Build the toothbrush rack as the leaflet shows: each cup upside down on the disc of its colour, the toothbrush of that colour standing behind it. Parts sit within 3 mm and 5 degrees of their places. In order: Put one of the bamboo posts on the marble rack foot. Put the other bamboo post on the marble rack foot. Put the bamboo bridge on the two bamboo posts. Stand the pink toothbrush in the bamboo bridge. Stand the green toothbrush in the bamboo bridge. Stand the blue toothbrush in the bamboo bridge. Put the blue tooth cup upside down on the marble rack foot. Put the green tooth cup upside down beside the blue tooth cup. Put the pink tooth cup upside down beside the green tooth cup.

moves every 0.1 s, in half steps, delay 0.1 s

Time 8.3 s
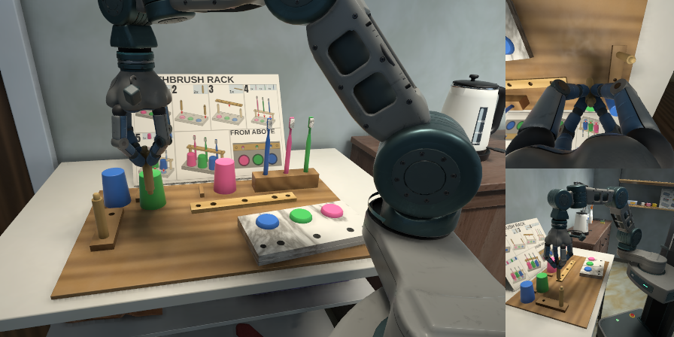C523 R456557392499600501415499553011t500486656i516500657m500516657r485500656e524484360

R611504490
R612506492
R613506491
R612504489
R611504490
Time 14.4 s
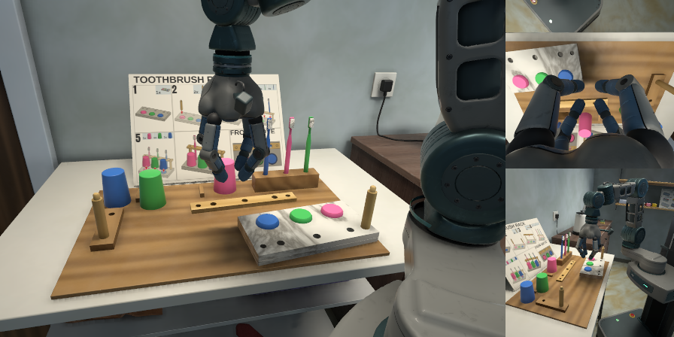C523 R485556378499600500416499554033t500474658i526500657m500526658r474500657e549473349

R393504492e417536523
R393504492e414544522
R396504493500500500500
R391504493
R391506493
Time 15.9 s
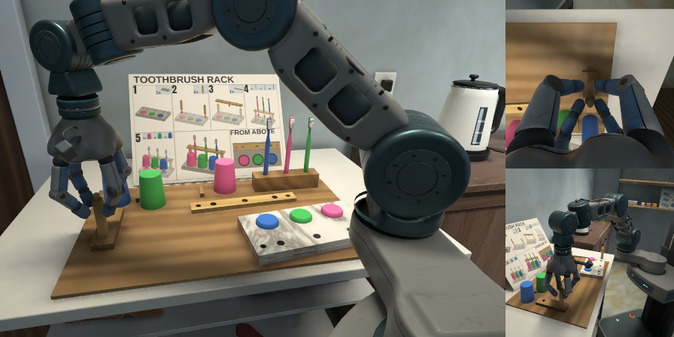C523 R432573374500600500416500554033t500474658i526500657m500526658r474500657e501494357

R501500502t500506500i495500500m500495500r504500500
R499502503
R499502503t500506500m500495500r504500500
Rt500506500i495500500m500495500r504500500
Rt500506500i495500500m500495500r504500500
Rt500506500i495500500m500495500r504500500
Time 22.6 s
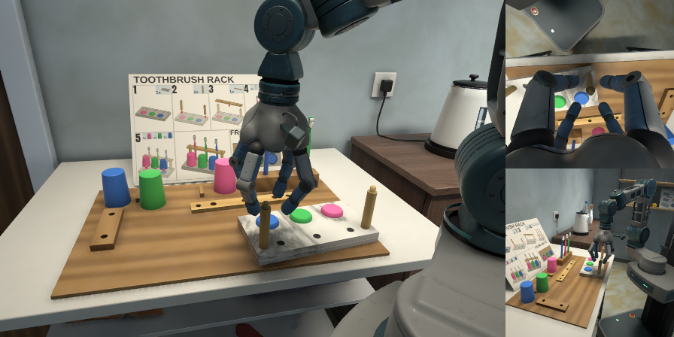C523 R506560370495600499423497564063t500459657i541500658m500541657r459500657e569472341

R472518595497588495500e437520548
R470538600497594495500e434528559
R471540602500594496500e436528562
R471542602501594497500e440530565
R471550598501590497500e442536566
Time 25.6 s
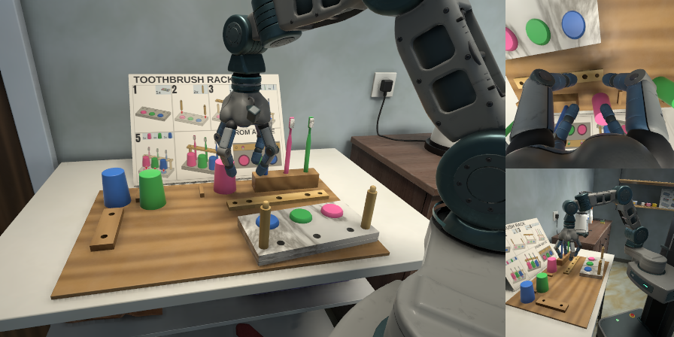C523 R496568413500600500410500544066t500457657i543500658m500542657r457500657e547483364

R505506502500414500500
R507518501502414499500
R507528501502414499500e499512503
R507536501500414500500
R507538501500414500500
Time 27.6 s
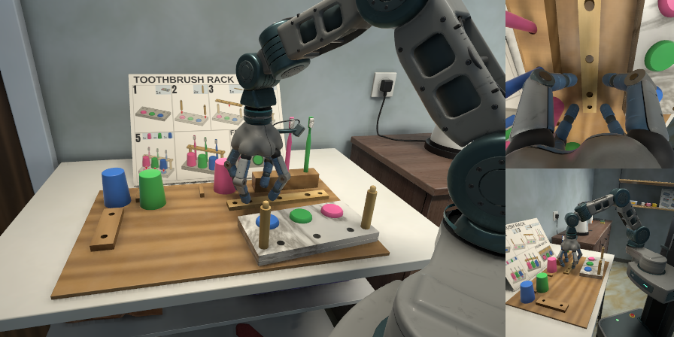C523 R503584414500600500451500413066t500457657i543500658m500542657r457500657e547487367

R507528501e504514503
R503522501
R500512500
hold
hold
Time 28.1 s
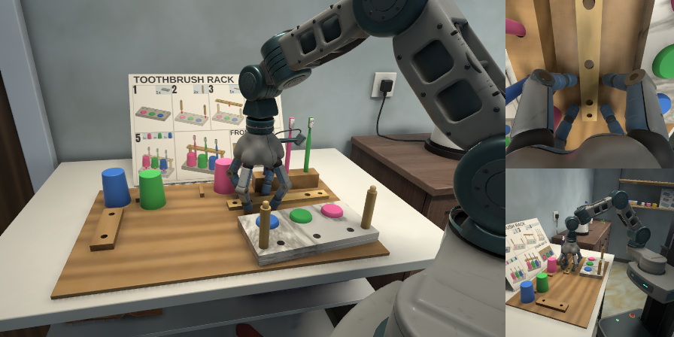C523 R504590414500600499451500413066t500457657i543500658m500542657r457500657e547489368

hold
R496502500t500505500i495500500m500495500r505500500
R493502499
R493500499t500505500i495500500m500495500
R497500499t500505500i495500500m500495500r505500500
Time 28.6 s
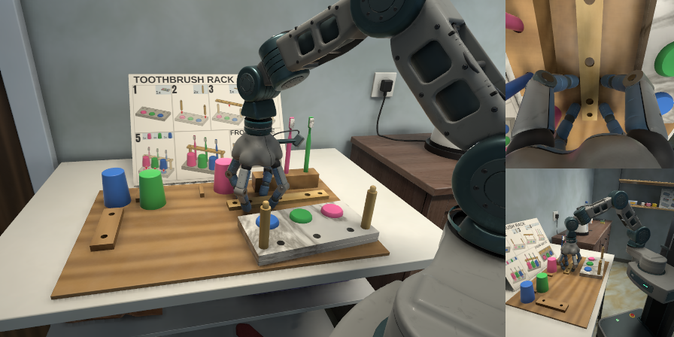C523 R503590414500600499451500413058t500462657i539500658m500538657r461500657e546490368

Rt500505500i495500500m500495500
Rt500505500i495500500m500495500r505500500
Rt500499500i495500500m500499500r505500500
Rt500499500i500500499m500501500r501500500
Rt500509497i487500495m500487495r512500496
Rt500519493i475500489m500474489r524500490
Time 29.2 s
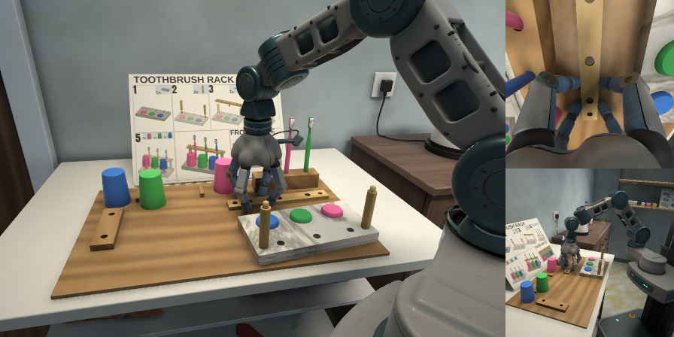C523 R503590414500600500451500413048t500466657i533500657m500533657r467500657e546490368

Rt500524490i466500483m500465483r533500483
Rt500520491i471500485m500471485r529500485
Rt500516493m500474487
R500504500t500517492i473500486m500473486
R501486497i472500485m500472485r527500485
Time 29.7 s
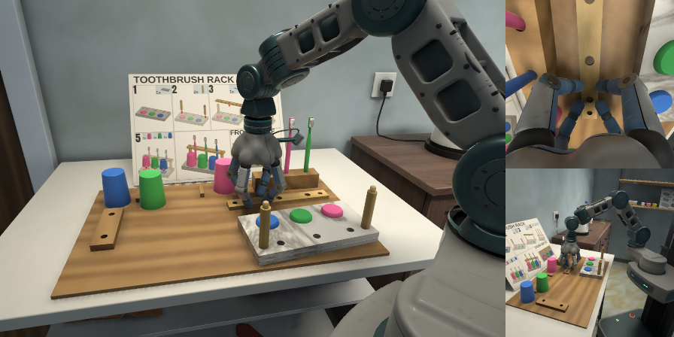C523 R503589414500600500451500413036t500472655i527500655m500527655r472500655e547489368

R504464491500498500500
R508442473
R515434453
R520438437500498500500
R525444425
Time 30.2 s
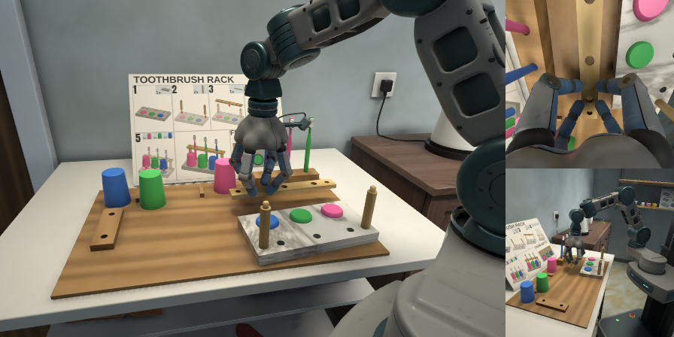C523 R506576404499600500452500412036t500472655i527500655m500527655r472500655e554481358

R527448419499498498500
R528450418499496498500
R527452417
R528452418497498499500
R524454423497496499500
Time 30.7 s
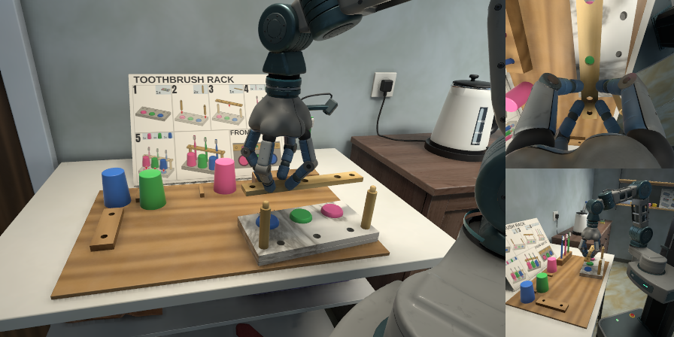C523 R513562383499600501454500411036t500472655i527500655m500527655r472500655e569473341

R523462429
R518478445499498498500
R510494465
R505506484
R502510495
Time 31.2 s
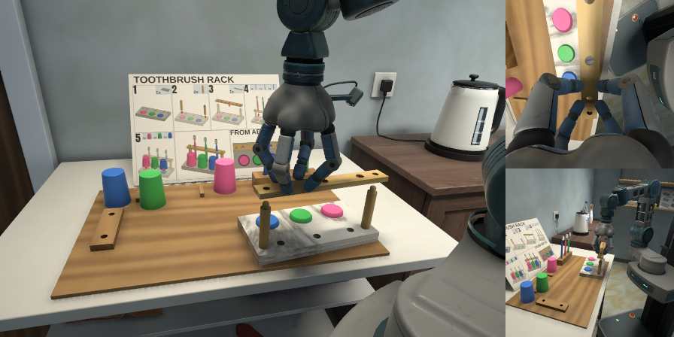C523 R518558370500600501456501410036t500472655i527500655m500527655r472500655e577471334

R500508500
hold
R500502500
hold
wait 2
R499508498
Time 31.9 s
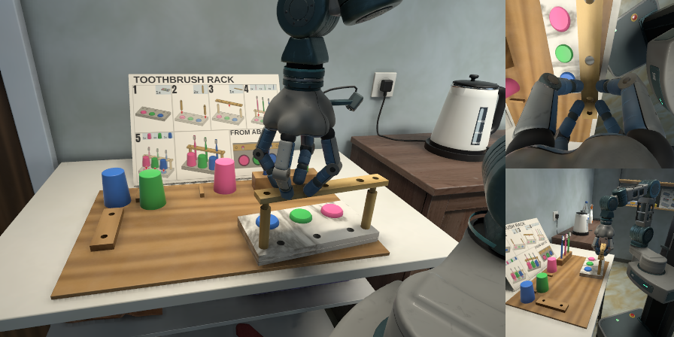C523 R518559370500600500456500410036t500472655i527500655m500527655r472500655e577471335

R497516499498500501500
R499520498
R500518500
R500512500
R500504500
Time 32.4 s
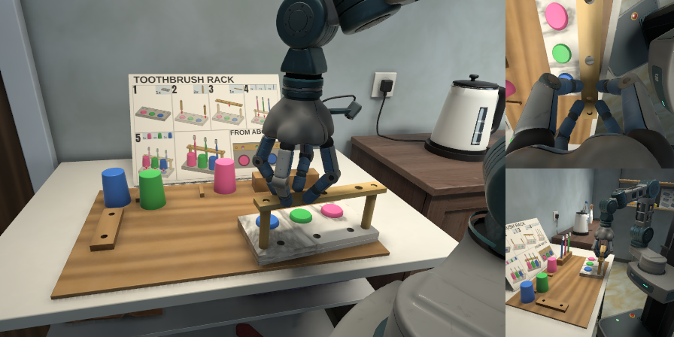C523 R517563370499600499456499410036t500472655i527500655m500527655r472500655e575472335

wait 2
Rm500473485
Rt500511495i481500491m500481491r519500491
Rt500498500i498500499m500498499r502500499
Rt500490502i510500502m500510502r490500502
Rt500488502i513500502m500513502r488500502
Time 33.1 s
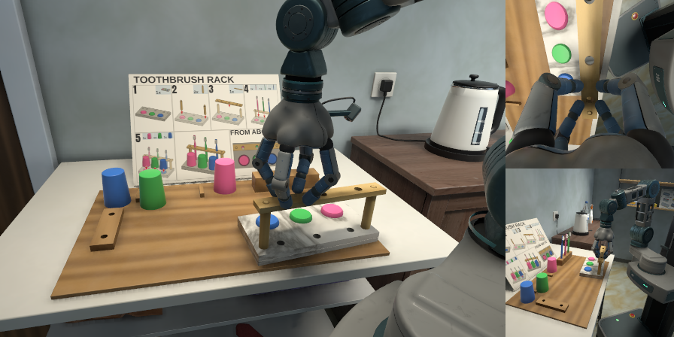C523 R518563370499600500456499410040t500470656i528500655m500528655r471500656e575472335

Rt500488502i514500502m500514502r486500502
Rt500496501i506500501m500506501r493500501
Rr498500500
Ri499500500m500499500r501500500
Rt500501500
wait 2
R500496500
R500484500e497488495
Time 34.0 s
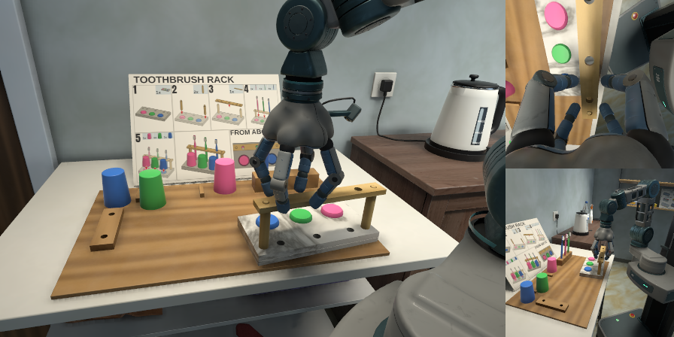C523 R518563370499600500456499410060t500461658i539500657m500540657r460500657e575472335

R500468500e495470496
R500454500e499458498
R498450501e502458499
R500452500e502460499
R500458500e500460500
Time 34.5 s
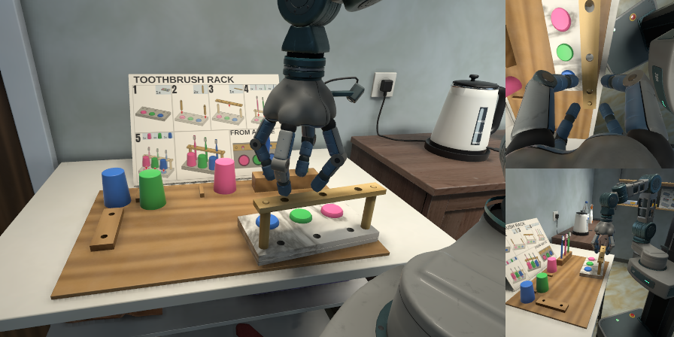C523 R517553370499600500456499410060t500461658i539500657m500540657r460500657e576462334

R500462500e498460501
R500460500e498460501
R500460500e498460501
R500470500e496460502
R500486500e495474503
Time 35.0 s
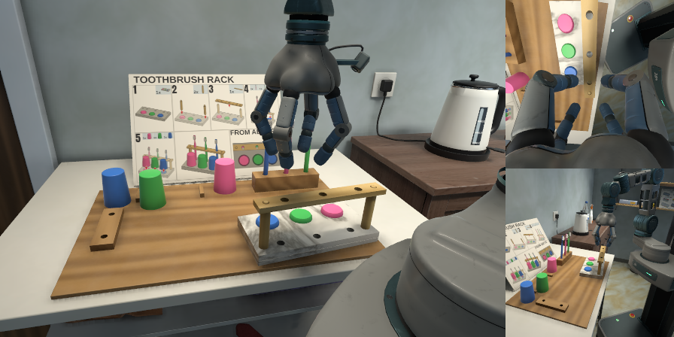C523 R517542370499600500456499410060t500461658i539500657m500540657r460500657e575451335

hold
R500500500
hold
hold
R502496524500516500500t500505500i496500500m500496500r505500500
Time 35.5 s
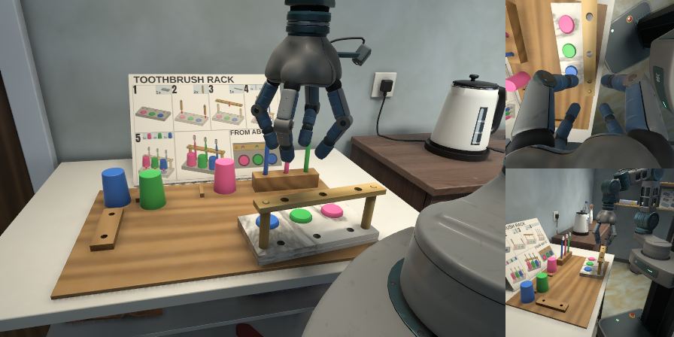C523 R518541370499600500456499410060t500461658i539500657m500540657r460500657e575450335

R504494550500534500500t500506500i490500500m500490500r510500500
R507494576499554498500t500506500i496500500m500495500r505500500
R510492593500568500500t500506500i495500500m500495500r505500500
R508490603502574499500t500503499i497500499m500497499r504500499
R510490606502576499500t500508497i487500496m500488496r513500496
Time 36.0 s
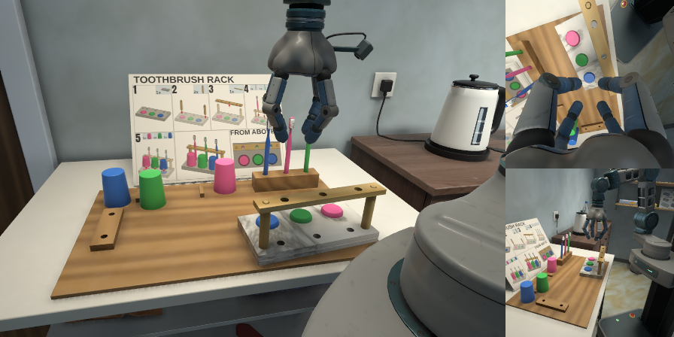C523 R519539390500600499417499444044t500469657i532500657m500532657r469500657e569452344

R508490607502576499500t500503499i497500499m500497499r503500499
R510490606502576499500t500506498i492500497m500492497r508500497
R510490606502576499500t500499501i501500501m500501501r499500501
R510492606502576499500t500497501i504500502m500504502r495500502e475530566
R509498604503576501500t500496502e477536570
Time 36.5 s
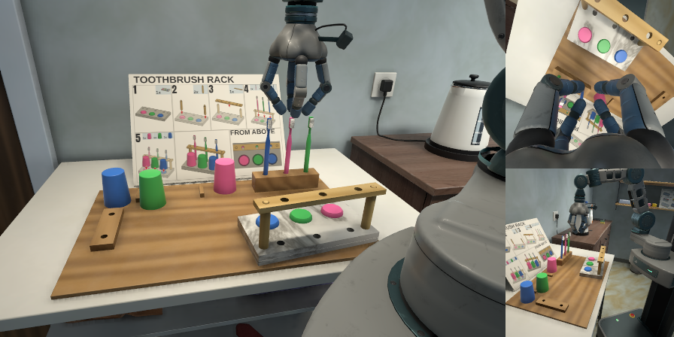C523 R522536419500600499401500512034t500473656i526500656m500526656r475500656e561458361

R509512600503572501500
R506544579503556501500
R503578551502536499500
R502592524502518499500
R499592507
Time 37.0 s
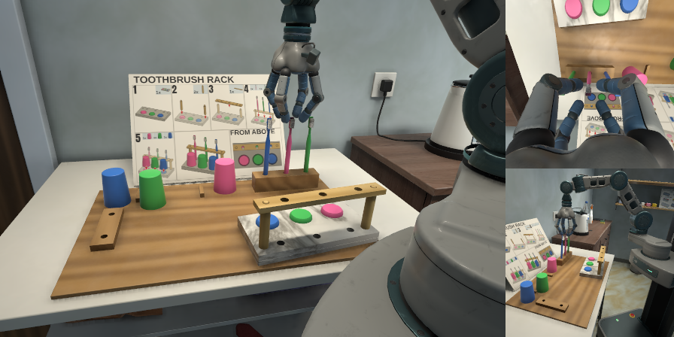C523 R523550437500600499416501554040t500471657i529500657m500529657r471500657e556467376

R499574498
R500552496
R501526497
hold
R499500498
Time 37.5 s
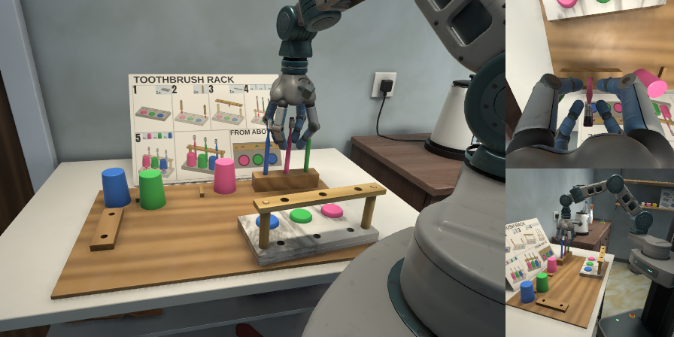C523 R523562437500600500416500554040t500471657i529500657m500529657r471500657e554470378

hold
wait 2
Rt500505500i496500500m500496500r504500500
hold
Rt500505500m500496500r504500500
Rt500505500i496500500m500496500r504500500
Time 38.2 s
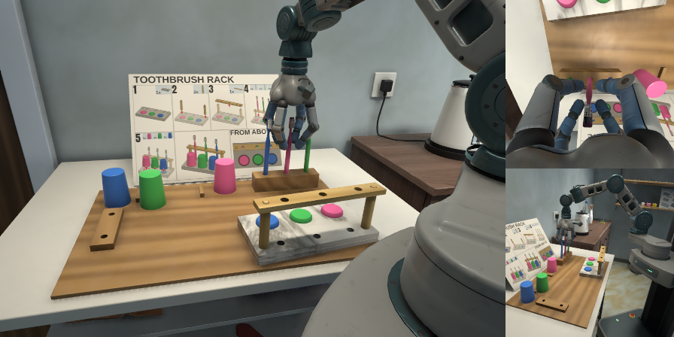C523 R523562437500600500416500554032t500475658i526500657m500526657r474500657e554470378

Rt500505500i496500500m500496500r504500500
Rt500505500i496500500m500496500r504500500
Rt500505500i496500500m500496500r504500500
Rt500505500i496500500m500496500r504500500
Rt500505500i496500500m500496500r504500500
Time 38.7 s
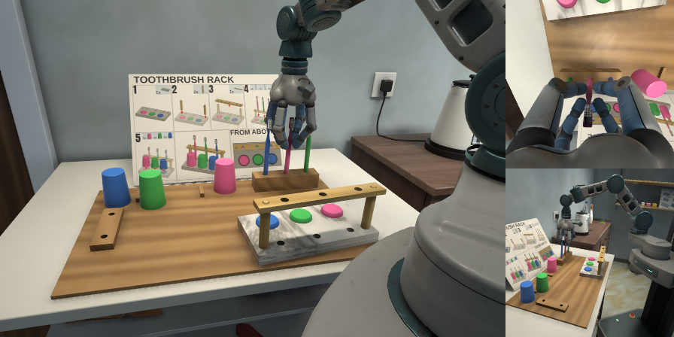C523 R523562437500600500416500554019t500483658i521500657m500521657r479500657e554470378

Rt500505500i496500500m500496500r504500500
Rt500505499i496500500m500496500r504500500
Rt500505499i496500500m500496500r504500500
Rt500505500i496500500m500496500r504500500
Rt500499500i496500500m500501500r500500501
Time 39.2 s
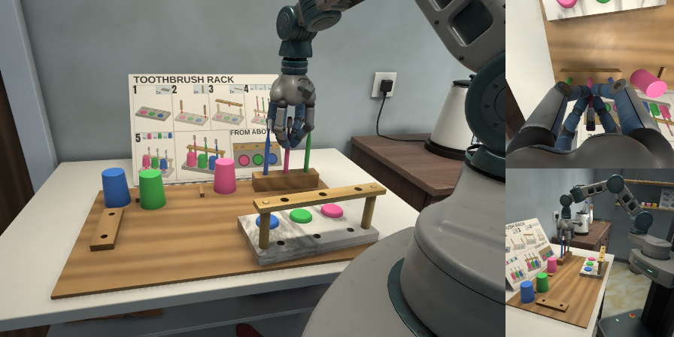C523 R523562437500600500416500554007t500490658i514500657m500516658r485500658e554470378

Ri496500500r499500500
Ri495500500
Ri495500500r500500499
Ri494500500
Rt500502499i495500497m500496498r504500498
Rt500507497i489500493m500490495r511500495
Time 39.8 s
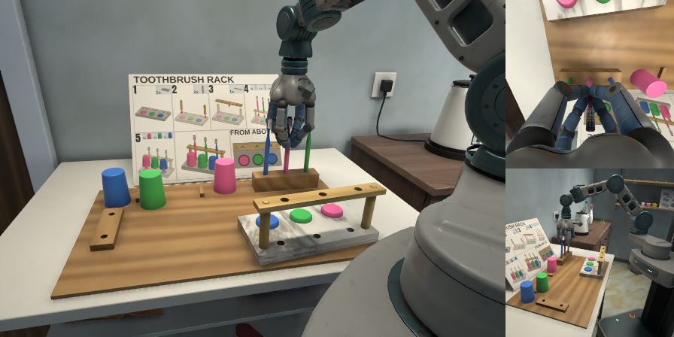C523 R523562437500600500416500554011t500488657i511500659m500517658r483500658e554470378

Rt500511494i483500489m500483491r518500491
Rt500511494i481500488m500483491r518500490
hold
hold
R500478500
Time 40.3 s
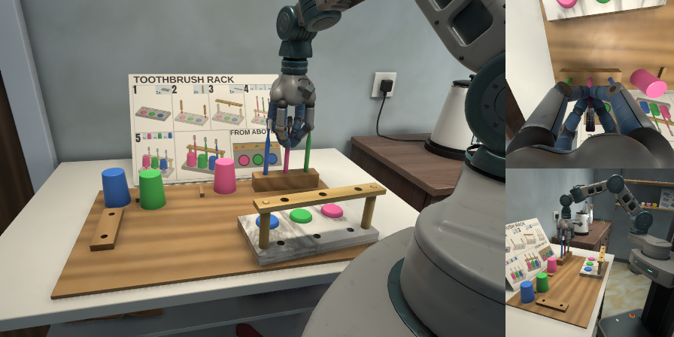C523 R523562437500600500416500554006t500490656i510500658m500514656r486500657e554470378

R500452500
R500424500501502502500e513482482
R502410495500508500500e512482480
R509410479500530500500
R517422464500556500500
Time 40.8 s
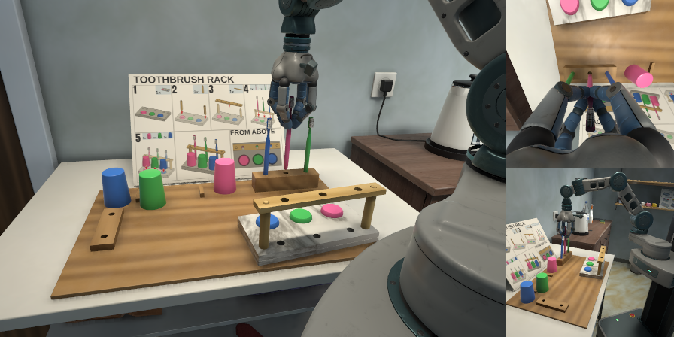C523 R523545436500600501419500558005t500490656i510500658m500514656r486500657e558464373

R525444450498574501500
R527468444498582501500
R526484443497586499500
R525488441497586499500
R526490443500586500500
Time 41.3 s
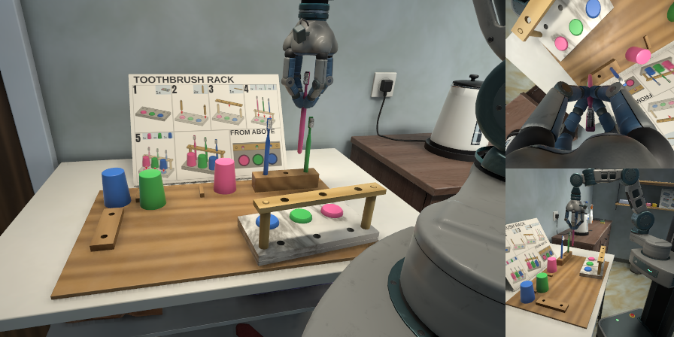C523 R530534422500600500477500597005t500490656i510500658m500514656r486500657e566456359

R527490442500586500500
R527490440498586501500
R526490443498586501500
R526492443498586501500
R526492443497588499500
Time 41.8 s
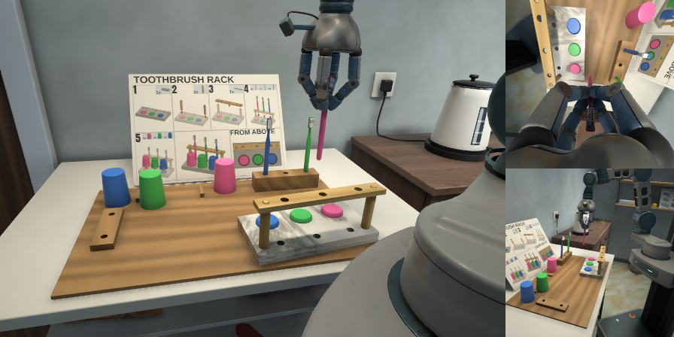C523 R537532407500600501554499584005t500490656i510500658m500514656r486500657e574450344

R526490443497588499500
R526490443498586501500
R527490442500586500500
R527490442500586500500
R525494445498582501500m501485492
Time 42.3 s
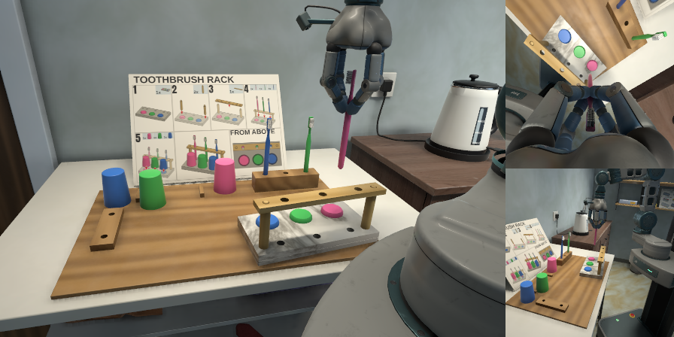C523 R545529391500600501598500519005t500490656i510500658m500514656r486500657e583449330

R522498449498574501500m501485492
R516504462497558499500m501485492
R510510476497538499500m501485492
R506512490500518500500m501485492
R503512496500506500500m501485492
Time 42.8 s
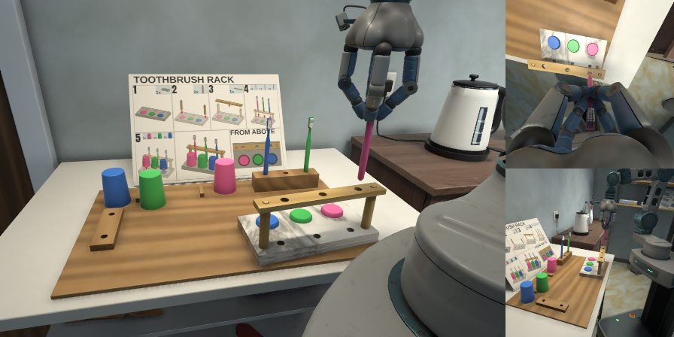C523 R549530381500600500594500466006t500490656i510500658m500514656r486500657e589449322

R500508500m501485492
R498506501m501485492
Rm501485492r516500491
Ri481500488m501485492
Rm501485492
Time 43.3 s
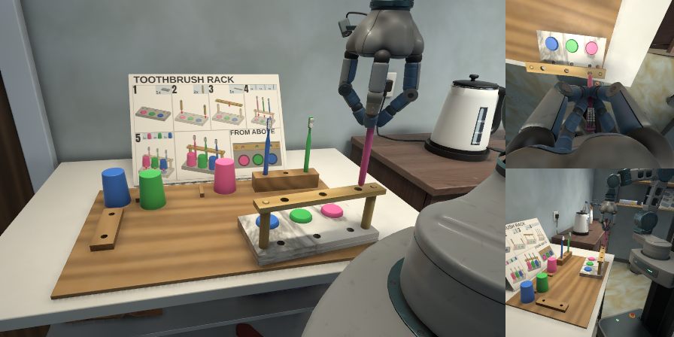C523 R549532381500600500594500465006t500490656i510500658m500514656r486500657e588449323

Rm501485492
Rm501485492
R497506504500502500500m501485492
R497514506500506500500m501485492
R498520505m501485492
R499526503m501485492
R500544500m501485492
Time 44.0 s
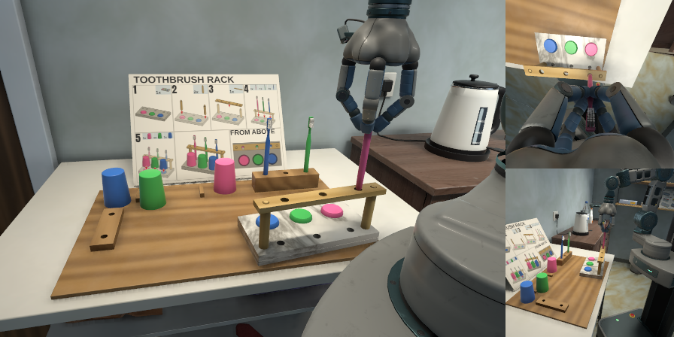C523 R549536382500600500593500463006t500490656i510500658m500514656r486500657e587449325

R500564500m501485492
R498576501m501485492
R497576499m501485492
R499560498m501485492
R502542499m501485492
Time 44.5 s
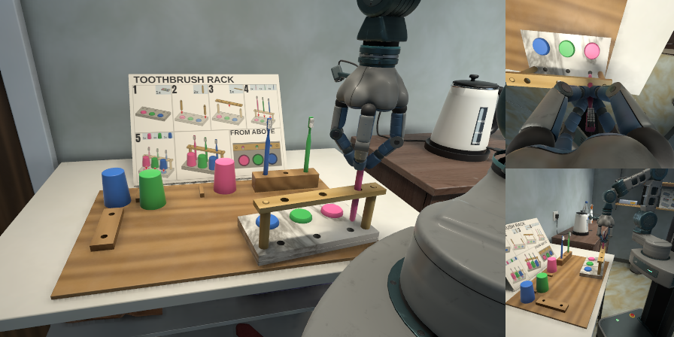C523 R548554382500600500593500463006t500490656i510500657m500514656r486500657e582449332

R502530499m501485492
R500522500m501485492
R500512500m501485492
R500504500m501485492
Rm501485492
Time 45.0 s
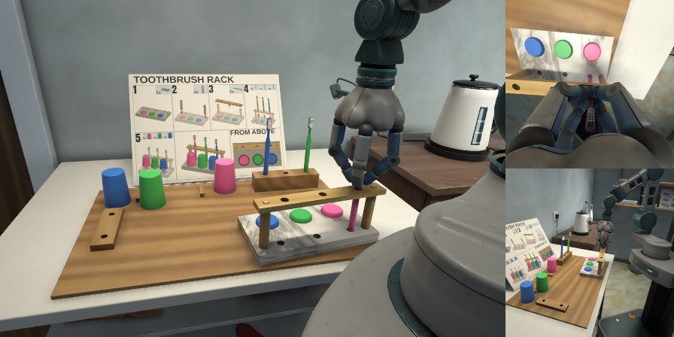C523 R549559382500600500593500463006t500490656i510500657m500514656r486500657e580449335

Rm501485492
Rt500508496i485500491m501488494r512500494
Rt500503498i495500497m500496498r504500498
Rt500499500i501500500m500501500r499500500
Rt500497500i503500500m500503500r497500500
Rt500495500i505500500m500505500r495500500
Rt500489500i511500499m500511500r489500500
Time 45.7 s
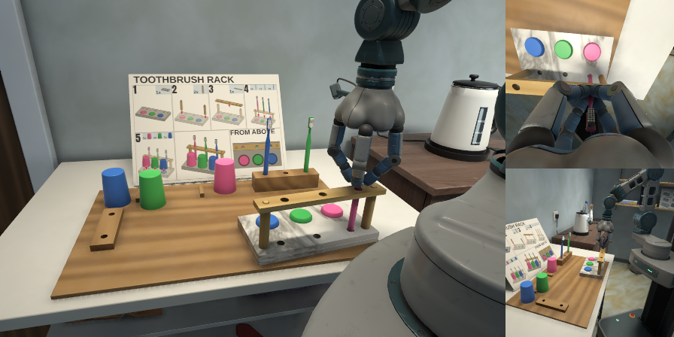C523 R549559382500600500593500463012t500487657i514500658m500518657r483500657e580449335

Rm500508501r493500501
Rt500493501i507500500m500503501
hold
Rr501500500
hold
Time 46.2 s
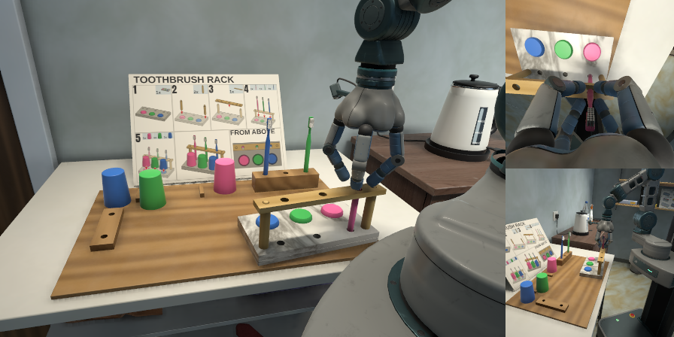C523 R549559382500600500593500463029t500477658i523500657m500524658r476500658e580449335

hold
R500476500t500498500i502500500m500502500r498500500
R500448500t500494500i506500500m500506500r494500500
R499420503500496500500i506500500
R498406508500488500500
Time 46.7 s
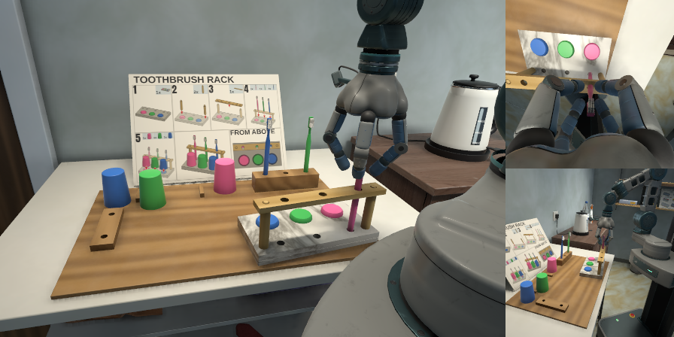C523 R549549382500600501593501464038t500472658i528500658m500528658r472500658e584449329

R494414526499462498500
R491432546499432498500
R488460561497414499500
R487484564499410498500
R487498564500408500500e476504556
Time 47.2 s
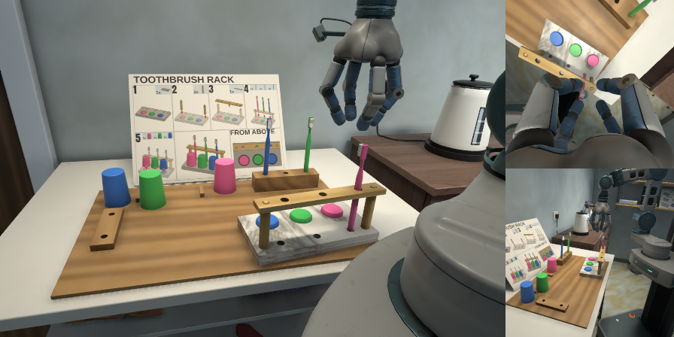C523 R546534394500600500597500523040t500471658i529500658m500530658r471500658e580449334

R488500561500408500500
R490502560502408499500
R484502563502408499500
R487502564500410500500
R489500563500410500500
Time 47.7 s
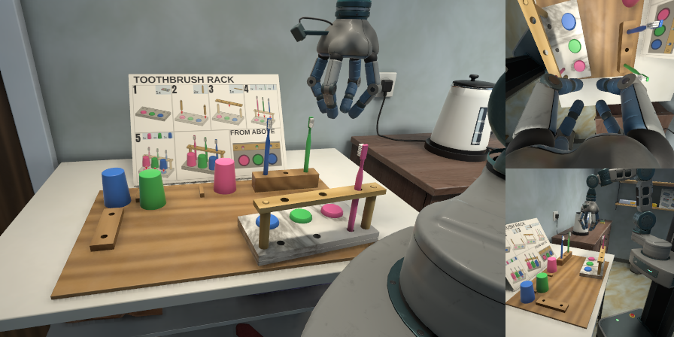C523 R543534411500600499546501589040t500471658i529500658m500530658r471500658e573451349

R486500562503408501500
R485502560503408501500
R488502561502408499500e479524550
R489502563502410499500e480528552
R488508561500410500500
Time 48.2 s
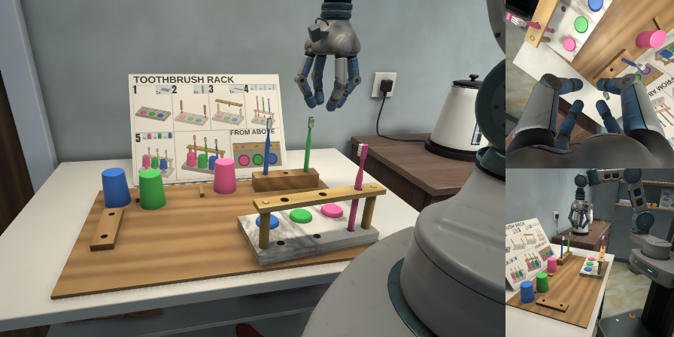C523 R539534428500600500464500593040t500471658i529500658m500530658r471500658e567457363

R487520560500410500500
R488550554503422501500
R492578543503438501500
R495594523502464499500
R498596508
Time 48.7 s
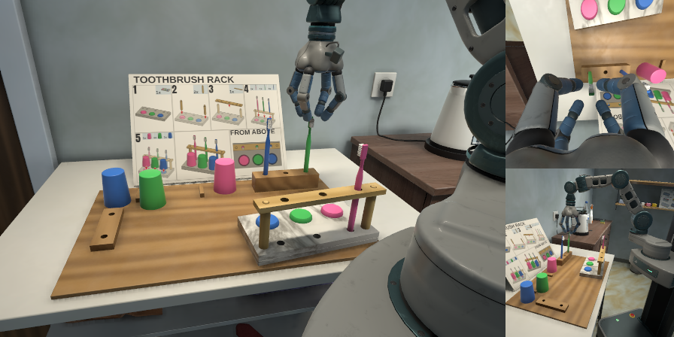C523 R536550440500600499416501554040t500471658i529500658m500530658r471500658e562465376

R499578498
R501552497e501518506
R501526497
hold
hold
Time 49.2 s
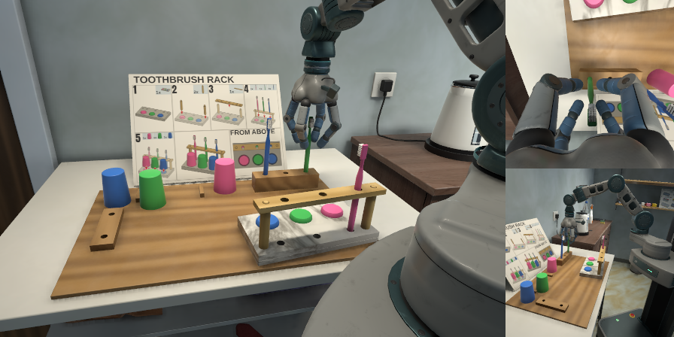C523 R536562440500600500416500554040t500471658i529500658m500530658r471500658e561469378

R500500500
Rt500505500i495500500m500495500r506500500
R499502498
R496502497t500505500i495500500m500495500r506500500
Rt500505500i495500500m500494500r506500500
Rt500505500i495500500m500495500r506500500
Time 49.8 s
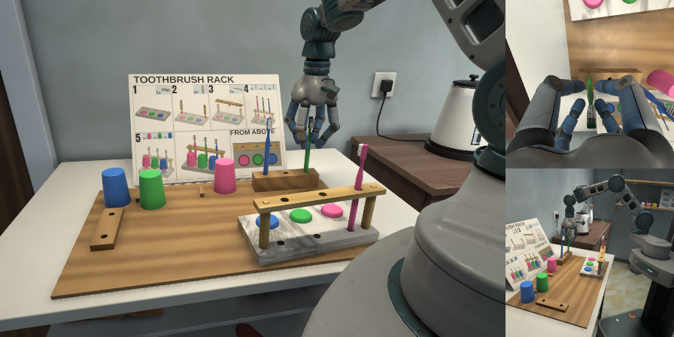C523 R536562440500600500416500554030t500476658i525500658m500525658r477500658e561469378

Rt500505500i495500500m500494500r506500500
Rt500506500i495500500m500494500r506500500
Rt500506500i495500500m500494500r506500500
Rt500506500i494500500m500494500r506500500
Rt500506500i494500500m500494500r506500500
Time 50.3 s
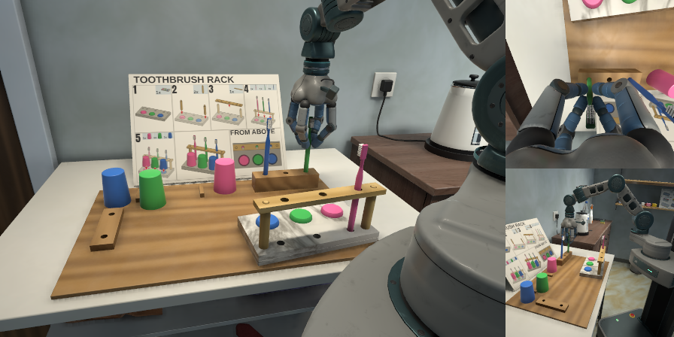C523 R536562440500600500416500554012t500485658i517500658m500516658r485500658e561469378

Rt500506500i494500500m500494500r506500500
Rt500502498i497500498m500497498r504500498
Rt500506496i490500494m500490494r510500494
Rt500510493i484500490m500484490r517500489
Rt500512493i481500489m500481489r519500488
